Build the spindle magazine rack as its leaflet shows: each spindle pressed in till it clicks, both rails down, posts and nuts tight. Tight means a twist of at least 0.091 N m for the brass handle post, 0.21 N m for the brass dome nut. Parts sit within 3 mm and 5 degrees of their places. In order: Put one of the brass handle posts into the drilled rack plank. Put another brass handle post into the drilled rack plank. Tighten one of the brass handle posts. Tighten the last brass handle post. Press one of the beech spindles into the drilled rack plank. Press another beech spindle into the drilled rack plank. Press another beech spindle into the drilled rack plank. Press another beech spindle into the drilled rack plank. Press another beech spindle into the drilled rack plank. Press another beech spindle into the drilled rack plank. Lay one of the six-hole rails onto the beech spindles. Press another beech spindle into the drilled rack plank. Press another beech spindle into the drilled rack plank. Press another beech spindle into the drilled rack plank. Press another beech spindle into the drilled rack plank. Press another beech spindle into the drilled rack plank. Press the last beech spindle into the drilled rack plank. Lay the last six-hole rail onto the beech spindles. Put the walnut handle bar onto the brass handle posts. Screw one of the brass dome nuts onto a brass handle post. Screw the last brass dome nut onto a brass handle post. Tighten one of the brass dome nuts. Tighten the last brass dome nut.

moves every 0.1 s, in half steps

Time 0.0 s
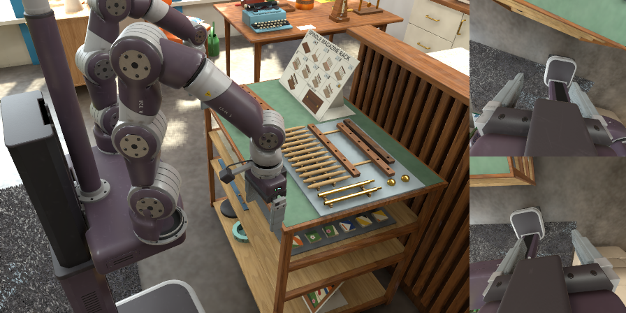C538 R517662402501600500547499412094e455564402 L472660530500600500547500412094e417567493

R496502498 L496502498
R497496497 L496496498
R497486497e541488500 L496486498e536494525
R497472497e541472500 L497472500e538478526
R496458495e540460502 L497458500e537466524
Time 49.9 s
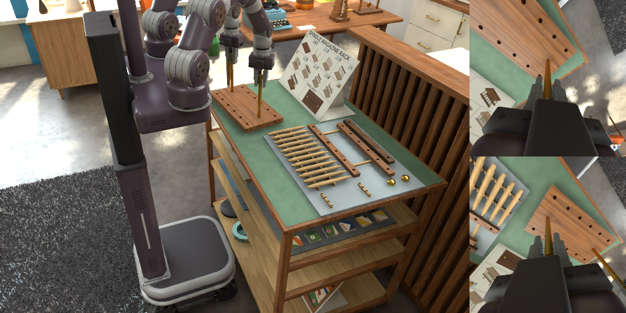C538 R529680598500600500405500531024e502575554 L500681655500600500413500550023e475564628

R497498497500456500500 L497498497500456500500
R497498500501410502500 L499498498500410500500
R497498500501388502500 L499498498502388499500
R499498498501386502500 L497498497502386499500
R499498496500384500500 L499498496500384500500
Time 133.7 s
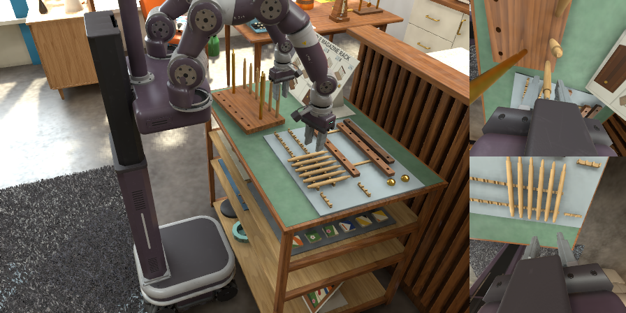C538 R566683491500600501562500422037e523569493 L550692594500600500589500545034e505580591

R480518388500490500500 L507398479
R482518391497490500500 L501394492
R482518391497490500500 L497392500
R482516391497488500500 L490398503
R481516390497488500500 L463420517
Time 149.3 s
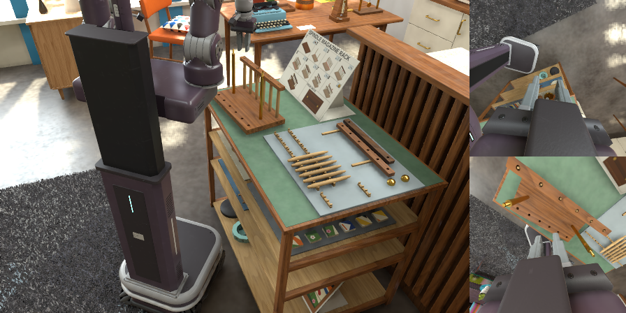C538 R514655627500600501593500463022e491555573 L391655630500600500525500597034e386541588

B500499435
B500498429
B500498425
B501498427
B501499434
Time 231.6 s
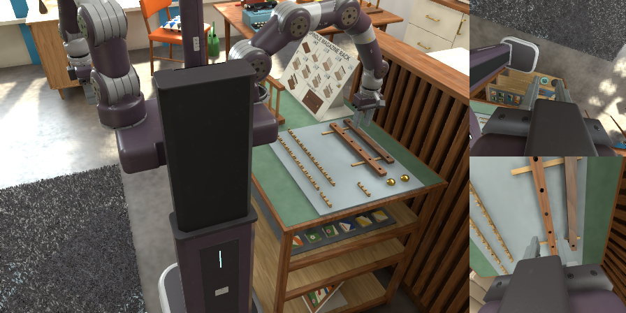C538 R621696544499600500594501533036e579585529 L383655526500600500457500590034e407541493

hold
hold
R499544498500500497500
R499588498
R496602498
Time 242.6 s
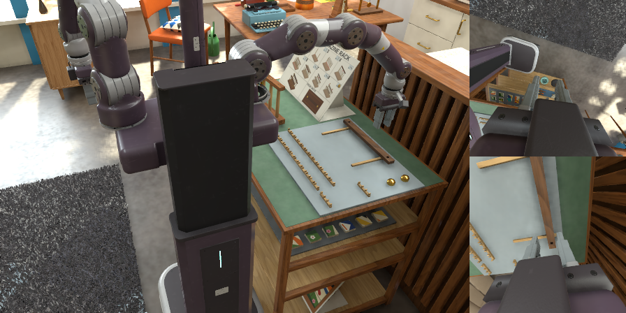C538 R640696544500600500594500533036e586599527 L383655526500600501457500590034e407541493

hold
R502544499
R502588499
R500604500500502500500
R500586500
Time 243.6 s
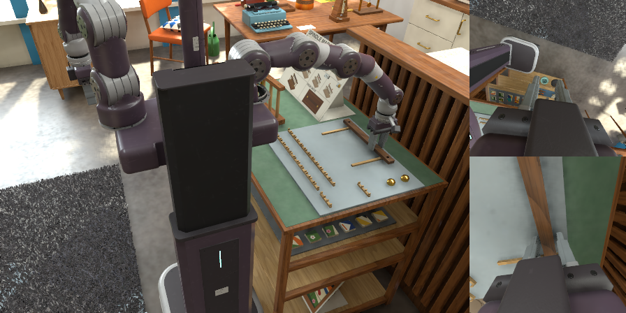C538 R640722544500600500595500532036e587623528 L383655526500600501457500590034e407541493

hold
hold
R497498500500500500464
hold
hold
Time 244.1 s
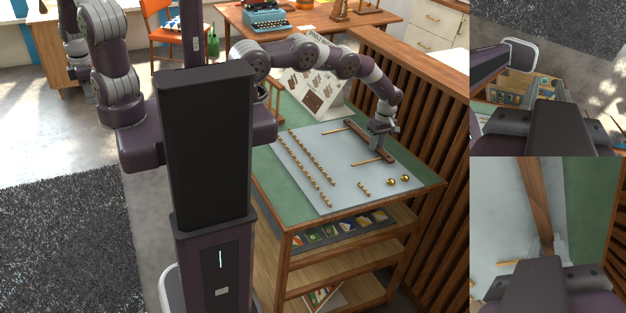C538 R641722544500600500595500532025e587624528 L383655526500600500457500590034e407541493

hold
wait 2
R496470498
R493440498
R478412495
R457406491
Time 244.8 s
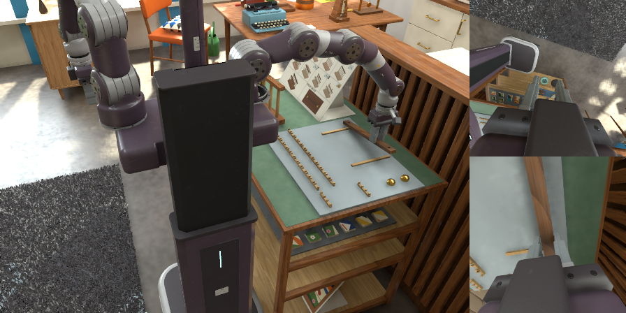C538 R638710543501600500595499532027e587611528 L383655526500600500457500590034e407541493

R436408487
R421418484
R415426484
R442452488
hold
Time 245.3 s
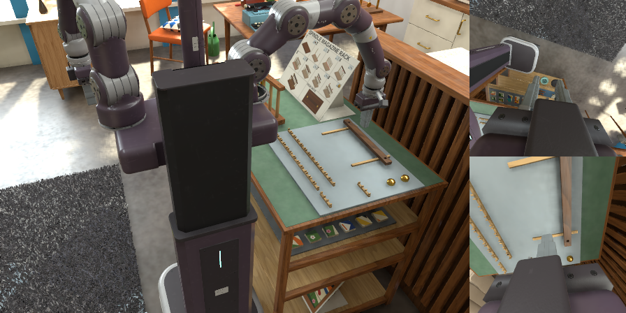C538 R622693540501600500595499532000e578583526 L383655526500600500457500590034e408541493

hold
R503500500500500500536
R517502502
R534504504500502500500
R552506507501504502500
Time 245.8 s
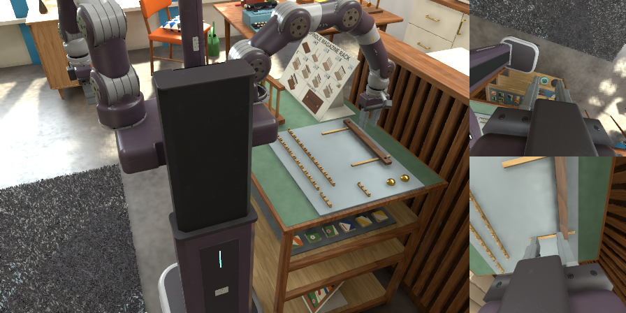C538 R627694541501600500595500532036e580585526 L383655526500600501457500590034e408541493

R562508510501506502500
R557510508
R546508507500502500500
R524502504499502498500
R506498501
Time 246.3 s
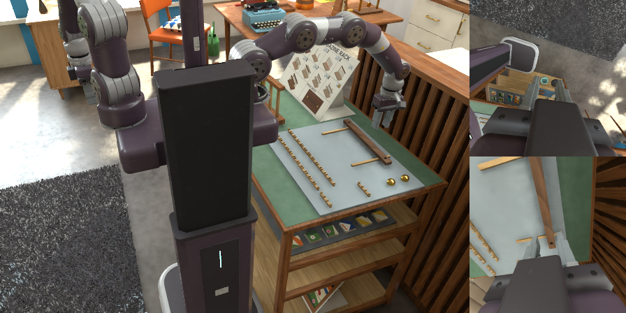C538 R639696543499600500596501529036e585597527 L383655526500600501457500590034e407541493

hold
hold
R500544500
R500590500
R497600500
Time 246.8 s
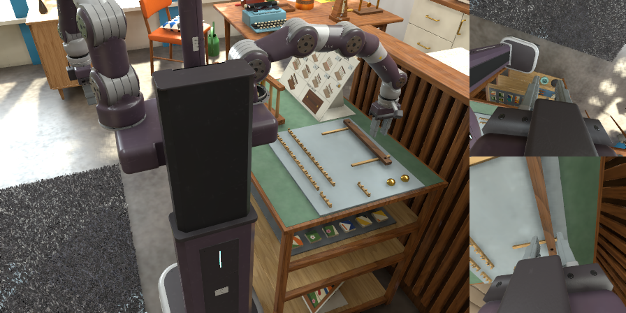C538 R639708543499600499596501529036e586605527 L383655526500600501457500590034e408541493

R497584500502500499500
R497560500
R499542498
R500526500
R499522498
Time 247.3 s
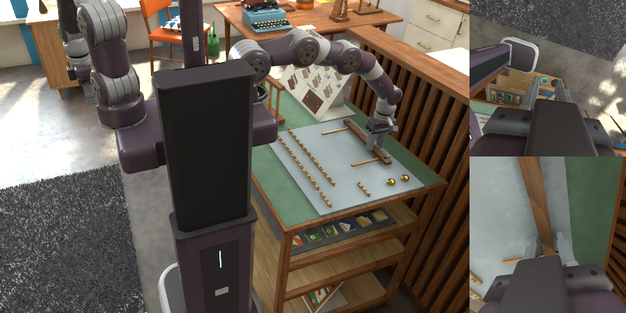C538 R638721543499600500596501529036e587619527 L383655526500600501457500590034e407541493

R497514500
hold
hold
R499496498500500500464
hold
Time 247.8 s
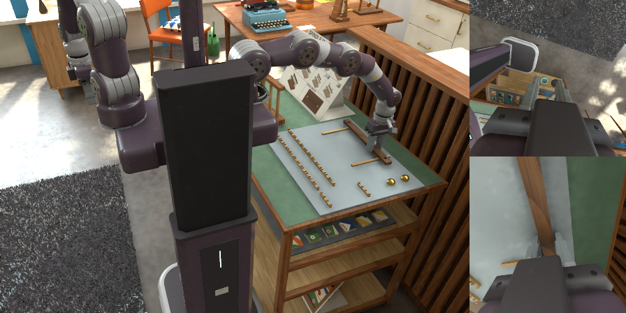C538 R638722543499600500596500529025e587621527 L383655526500600500457500590034e407541493

hold
hold
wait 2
R497470500
R492440499
R479414496
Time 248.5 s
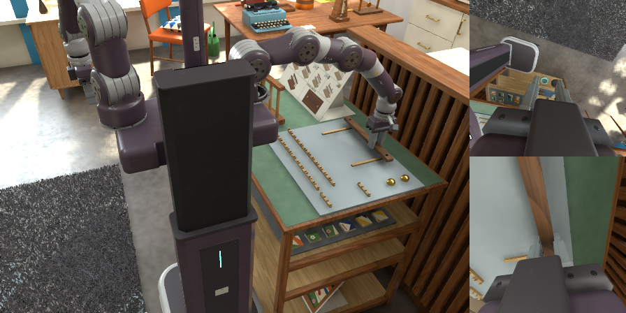C538 R638717543500600500596500529025e587615527 L383655526500600500457500590034e407541493

R458404493
R440406489
R425416486
R418424487
R415426486
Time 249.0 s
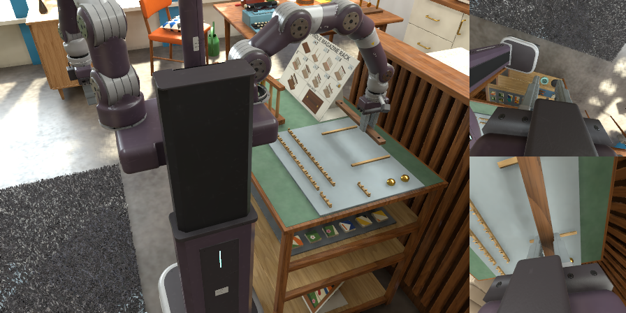C538 R623695540501600500596499529025e579585526 L383655526500600500457500590034e407541493

R416428485500498503500
R416428485500494503500
R413430493500494503500
R411432504500494503500
R412438524500494503500
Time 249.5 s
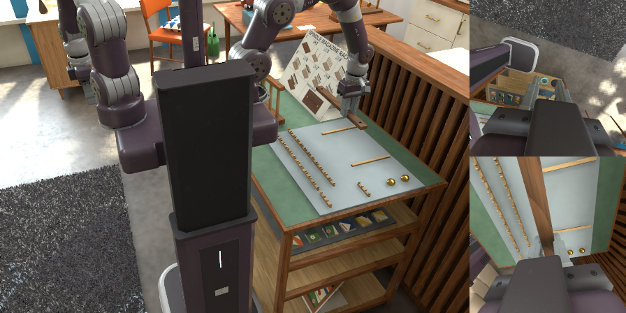C538 R602677538501600500595499532025e563563524 L383655526500600500457500590034e408541493

R414446543500492503500
R417454556500492503500
R419458562500494503500
R419458565501494502500
R420458564501492502500
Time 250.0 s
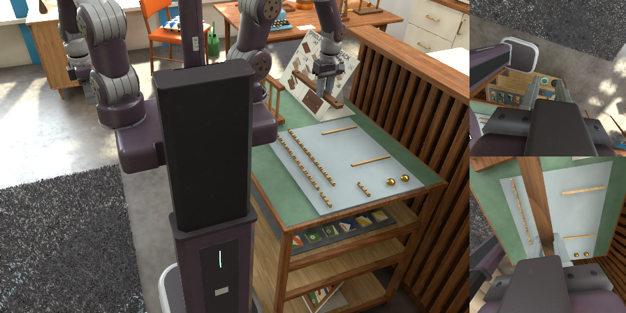C538 R581665552501600500593499538025e546552529 L383655526500600500457500590034e408541493

R419460565501492502500
R422466565501494502500
R424474571503494503500
R426482580503492503500
R428492583
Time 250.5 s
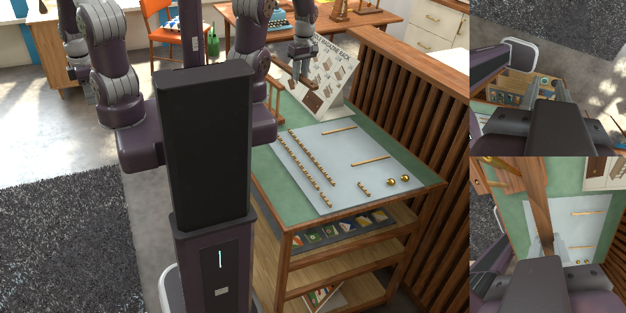C538 R561658571501600500590499544025e533548534 L383655526500600500457500590034e408541493

R430500585
R434502587501500502500
R432502588
R432502585
R432500585
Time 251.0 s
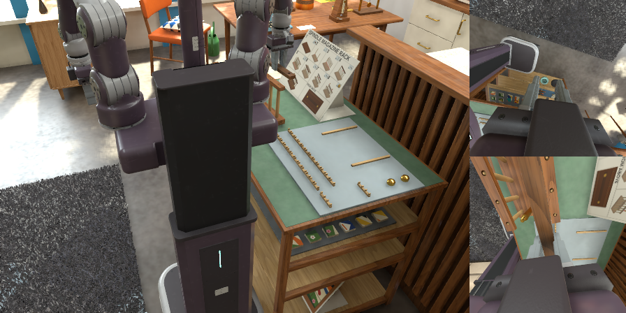C538 R543659593501600499590500544025e527552547 L383655526500600500457500590034e408541493

R432500585
R434502584
R442502575
R455500559
R472500533
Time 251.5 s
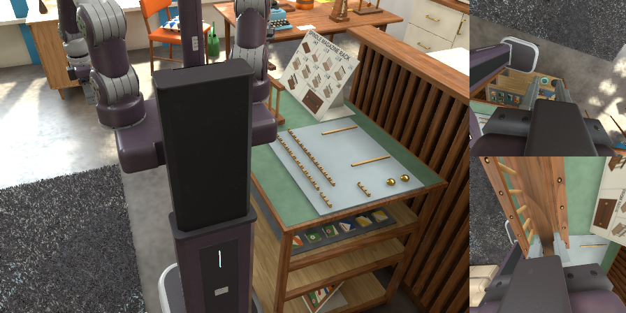C538 R528659613500600500590500544025e520559559 L383655526500600500457500590034e408541493

hold
R499498498
hold
hold
hold
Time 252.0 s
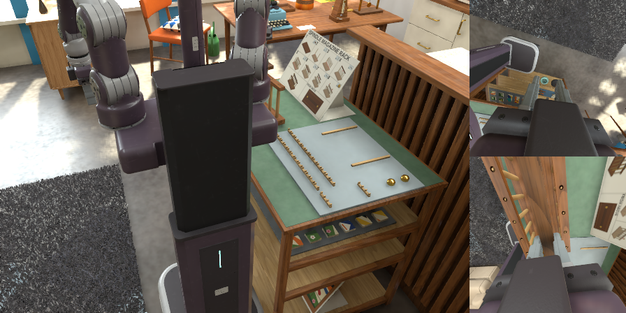C538 R527659615500600500590500544025e519560559 L383655526500600500457500590034e408541493

R484498493
R472500484
R473506483
R483510488
R492508493
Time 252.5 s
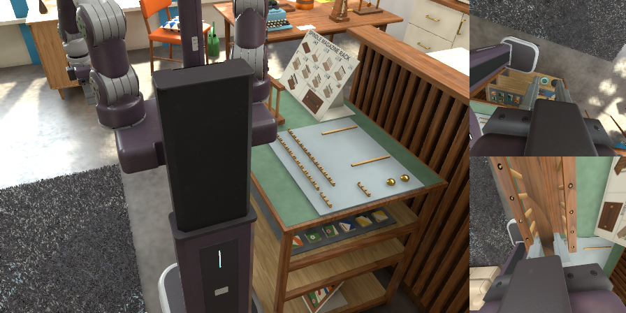C538 R522661612500600500590500544025e517559559 L383655526500600500457500590034e408541493

hold
hold
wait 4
R500498497
hold
hold
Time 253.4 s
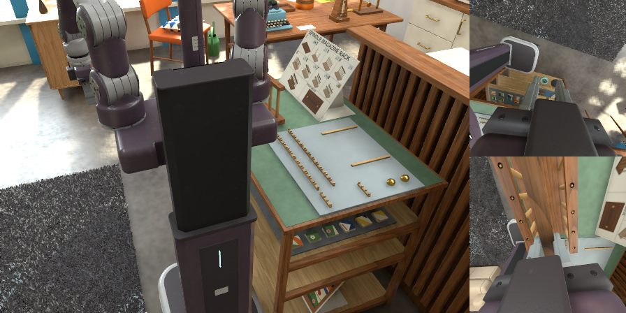C538 R522662612500600500590500544025e517559559 L383655526500600500457500590034e408541493

hold
R500502497
R500506497
R502512499
R502516499
R500520497
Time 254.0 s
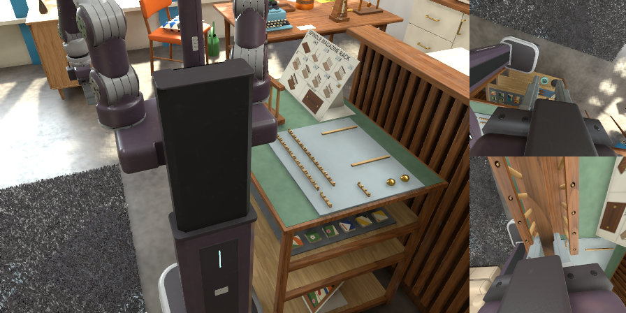C538 R522664612500600500590500544025e517561560 L383655526500600500457500590034e408541493

R500520497
R499520498
R500518497
R500510497
hold
